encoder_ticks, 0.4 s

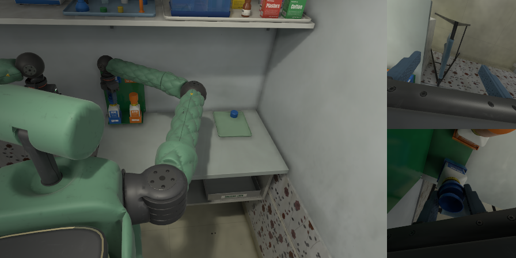R joints 90 24 -89 79 89 -91 -68, 910 -42 164, 0 0 -100, -84 -54 0, 46. L joints 103 52 -84 128 -74 98 -103, 579 171 322, 0 0 -100, 0 100 0, 110. Torso joints 642. Camera -353 -207 957, 75 -18 -63, -19 -98 6
3070,2321,1039,2943,3064,1013,1274,46,3225,2635,1089,3500,1208,3158,882,110,642

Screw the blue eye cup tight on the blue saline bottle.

3054,2321,1054,2942,3050,1008,1731,41,3220,2636,1085,3503,1201,3154,882,110,649
